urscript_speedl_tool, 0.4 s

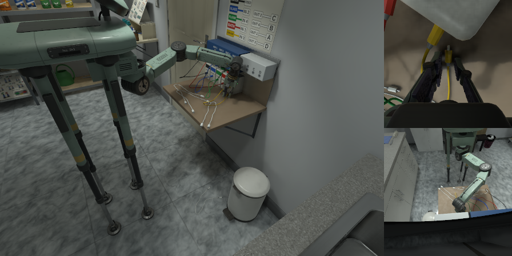R 262 672 1203, -7 97 23, 88 16 -44, 24. Base. Camera 1495, 2 63 78, 100 -2 0

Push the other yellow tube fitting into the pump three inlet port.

speedl(in_tool([-0.002, 0.001, 0.003, -0.01, 0.00, 0.00]), a=5)
rq_move(255)
set_base([0.000, 0.000, 0.000])
